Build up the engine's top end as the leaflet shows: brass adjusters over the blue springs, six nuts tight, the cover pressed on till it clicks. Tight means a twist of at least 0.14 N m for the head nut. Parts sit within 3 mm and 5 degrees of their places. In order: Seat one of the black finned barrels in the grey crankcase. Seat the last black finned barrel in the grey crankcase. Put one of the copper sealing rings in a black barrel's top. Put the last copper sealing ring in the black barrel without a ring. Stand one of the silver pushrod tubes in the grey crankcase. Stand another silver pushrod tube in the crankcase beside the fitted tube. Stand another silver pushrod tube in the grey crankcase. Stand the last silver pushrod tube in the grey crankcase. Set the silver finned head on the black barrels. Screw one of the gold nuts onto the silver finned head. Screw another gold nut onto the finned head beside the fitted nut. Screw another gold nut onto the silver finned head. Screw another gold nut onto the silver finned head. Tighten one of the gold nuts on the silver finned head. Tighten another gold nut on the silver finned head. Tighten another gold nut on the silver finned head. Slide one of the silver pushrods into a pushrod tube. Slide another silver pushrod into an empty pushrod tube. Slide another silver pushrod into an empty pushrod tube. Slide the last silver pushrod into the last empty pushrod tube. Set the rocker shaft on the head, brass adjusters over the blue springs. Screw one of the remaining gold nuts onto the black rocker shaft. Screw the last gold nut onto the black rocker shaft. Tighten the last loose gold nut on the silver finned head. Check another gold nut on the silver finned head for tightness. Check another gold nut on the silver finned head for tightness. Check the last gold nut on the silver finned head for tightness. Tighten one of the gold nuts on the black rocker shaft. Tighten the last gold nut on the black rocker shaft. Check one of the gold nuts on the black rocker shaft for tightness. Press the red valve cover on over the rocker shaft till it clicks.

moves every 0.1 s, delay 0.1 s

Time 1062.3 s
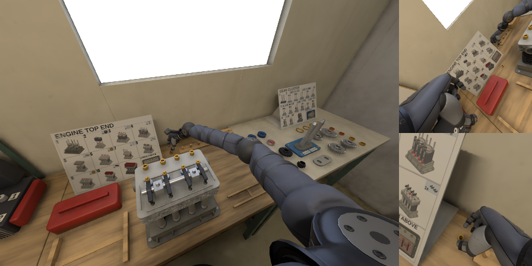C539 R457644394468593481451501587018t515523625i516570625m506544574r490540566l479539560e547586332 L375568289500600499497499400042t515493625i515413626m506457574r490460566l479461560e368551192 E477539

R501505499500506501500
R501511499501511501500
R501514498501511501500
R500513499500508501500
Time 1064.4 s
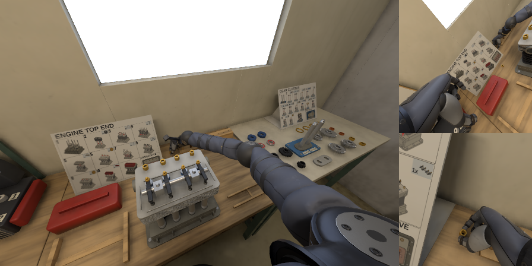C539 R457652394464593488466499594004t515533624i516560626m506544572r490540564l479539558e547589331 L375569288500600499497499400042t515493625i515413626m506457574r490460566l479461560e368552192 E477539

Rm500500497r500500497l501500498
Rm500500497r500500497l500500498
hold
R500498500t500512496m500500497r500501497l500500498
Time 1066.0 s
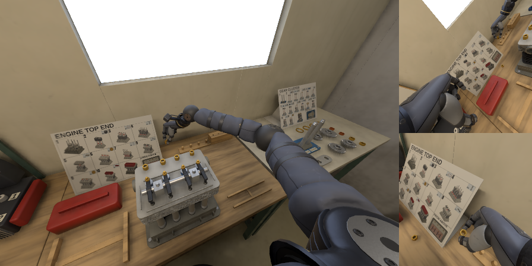C539 R459613377472593475431499572004t515533625i516560626m507545562r490543556l478542551e561573335 L375568289500600499497499400042t515493625i515413626m506457574r490460566l479461560e368551192 E477539

R502468472500481500500
R502471471500481499500
R502475470499481500500
R502479469499481500500e498491502
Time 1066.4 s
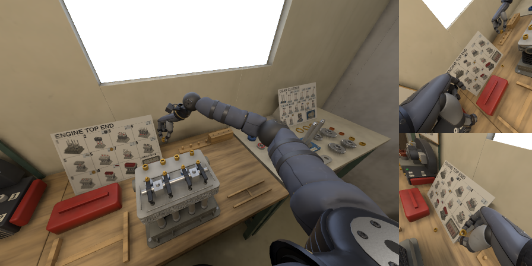C539 R461599365481593469414499551004t515533625i516560626m507545562r490543556l478542551e563569336 L375568289500600499497499400042t515493625i515413626m506457574r490460566l479461560e368551192 E477539

R502482469499481500500
R502483469499481500500t502513496
R502484469499481500500
R503484469500481499500
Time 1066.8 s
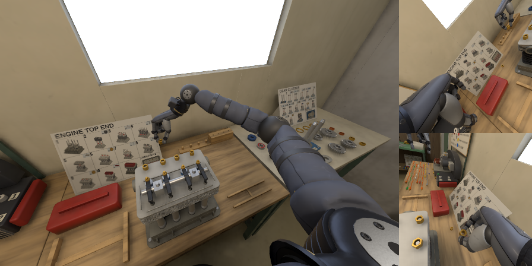C539 R462591351490593464403499525004t515533625i516560626m507545562r490543556l478542551e562566337 L375568288500600499497499400042t515493625i515413626m506457574r490460566l479461560e368551192 E477539

R503484468500481499500
R502484468500481500500
R502484468499481500500
R502484468499481500500
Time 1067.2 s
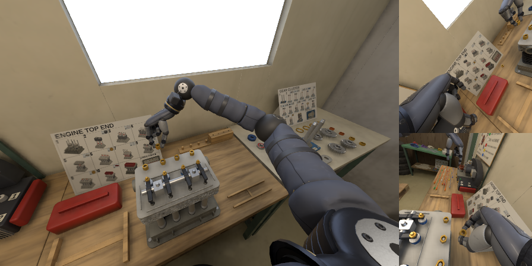C539 R463584337501593463400500497004t516533625i516560626m507545562r490543556l478542551e559565337 L375568289500600499497499400042t515493625i515413626m506457574r490460566l479461560e368551192 E477539

R502485468499481500500e486491502
R502484468500481500500
R503484469500482500500
R502487472500484499500
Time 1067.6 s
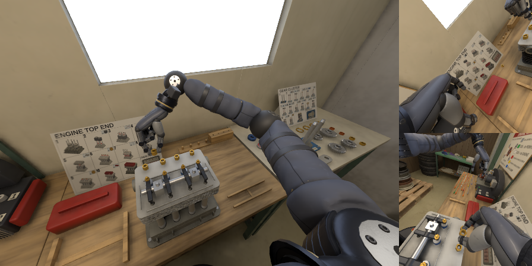C539 R465577323511593465405500469004t516533625i516560626m507545562r490543556l478542551e554561338 L375568288500600499497499400042t515493625i515413626m506457574r490460566l479461560e368551192 E477539

R501492483499490499500
hold
hold
hold
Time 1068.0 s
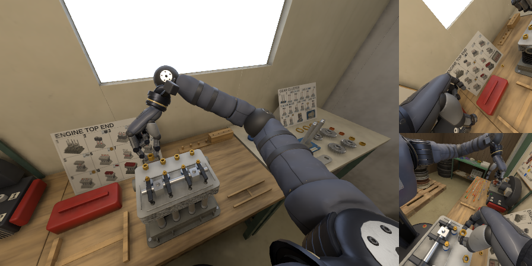C539 R466573316518593467411500454004t516533625i516560626m507545562r490543556l478542551e549560338 L375568289500600499497499400042t515493625i515413626m506457574r490460566l479461560e368551192 E477539

B499500500
B490500500
B476500500
B465500500
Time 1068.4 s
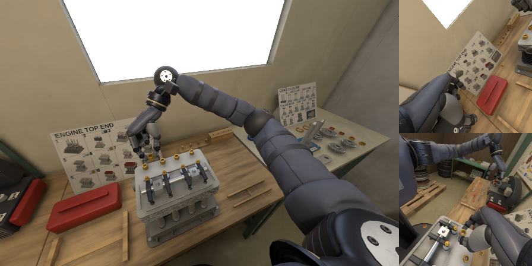C539 R466573316518592466411500454004t516533625i516560626m507545562r490543556l478542551e550560337 L375568288500600499497499400042t515493625i515413626m506457574r490460566l479461560e368551191 E477539

B465500500
R502498496501500501500 B475500500
R499501503
hold
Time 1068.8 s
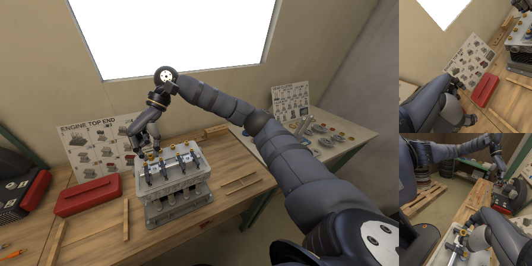C538 R465572316517593467411500454004t516533625i516560626m507545562r490543556l478542551e548561340 L375567289500600500497500400042t515493625i515413626m506457574r490460566l479461560e367552195 E477539

hold
hold
hold
hold
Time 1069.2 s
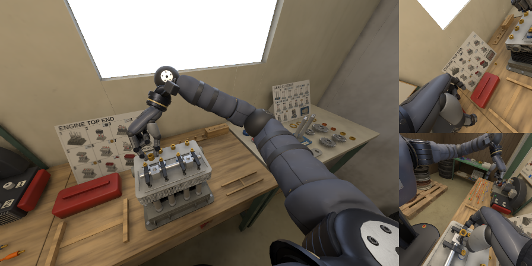C539 R466573316517593466411500454004t516533625i516560626m507545562r490543556l478542551e550560337 L375568288500600499497499400042t515493625i515413626m506457574r490460566l479461560e368551191 E477539

hold
hold
R500505502
R500509500
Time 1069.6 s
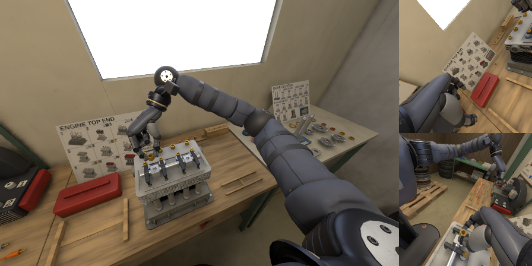C539 R465573316517593467411500454004t516533625i516560626m507545562r490543556l478542551e550560337 L375568288500600499497499400042t515493625i515413626m506457574r490460566l479461560e368551192 E477539

R500510500
R500510501
hold
R500502501
